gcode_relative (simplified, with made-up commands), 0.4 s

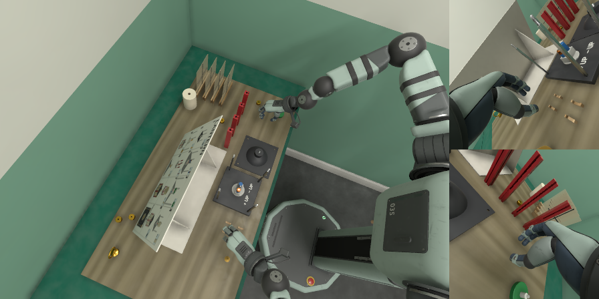R 511 -329 62, 0 0 -100, 100 0 0, 29, tips 13 18 104, 20 60 105, 5 59 105, -8 34 56. L 486 171 110, 28 -13 -95, -86 41 -31, 30, tips 12 -18 105, 20 -60 106, 6 -60 106, -8 -34 55. Base. Camera 562 222 880, 7 -38 -92, -92 -37 8

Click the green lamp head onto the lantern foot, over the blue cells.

T1 G91 G1 X-8.9 Y-14.7 Z4.2 A0.0 B0.0 C0.0 S21.8
T1 M100 (thumb) -0.5 3.4 0.3
T1 M100 (index) 0.0 -3.3 0.6
T1 M100 (middle) -0.8 -1.7 0.6
T1 M100 (ring) 0.0 0.0 -0.9
